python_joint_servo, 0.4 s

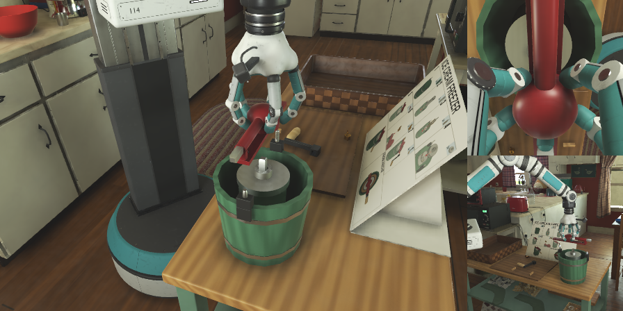R joints -1 44 84 0 52 -163, 678 15 276, 0 0 -100, -96 28 0, 52, tips 0 -34 146, 32 -10 146, 20 28 146, -20 28 146, -32 -10 146. Torso joints 799. Camera 1132 -288 572, -73 38 -57, 49 87 -4
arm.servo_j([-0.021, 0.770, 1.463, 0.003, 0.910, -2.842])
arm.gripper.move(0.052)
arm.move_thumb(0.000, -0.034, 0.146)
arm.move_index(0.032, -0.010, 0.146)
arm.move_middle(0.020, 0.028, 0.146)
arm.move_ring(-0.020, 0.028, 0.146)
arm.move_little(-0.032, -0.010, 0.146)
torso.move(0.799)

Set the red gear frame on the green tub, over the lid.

arm.servo_j([0.001, 0.856, 1.376, -0.002, 0.905, -2.861])
arm.gripper.move(0.038)
arm.move_thumb(0.000, -0.018, 0.139)
arm.move_index(0.010, -0.003, 0.136)
arm.move_middle(0.007, 0.009, 0.136)
arm.move_ring(-0.007, 0.010, 0.137)
arm.move_little(-0.010, -0.004, 0.136)
